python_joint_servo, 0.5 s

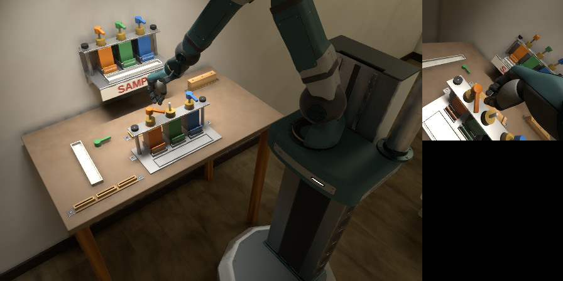R joints 68 25 120 -3 9, 280 -482 1055, 10 2 -99, 26 -97 1, 3, tips 15 38 124, 21 56 126, 4 56 125. Torso joints 751. Base. Camera 709 362 1720, -46 -58 -67, -79 61 2
arm.servo_j([1.181, 0.429, 2.096, -0.044, 0.165])
arm.gripper.move(0.003)
arm.move_thumb(0.015, 0.038, 0.124)
arm.move_index(0.021, 0.056, 0.126)
arm.move_middle(0.004, 0.056, 0.125)
torso.move(0.751)
base.move(0.000, 0.000, 0.000)

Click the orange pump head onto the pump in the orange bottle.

arm.servo_j([1.188, 0.422, 2.100, -0.033, 0.064])
arm.move_thumb(0.015, 0.037, 0.124)
arm.move_middle(0.004, 0.056, 0.126)
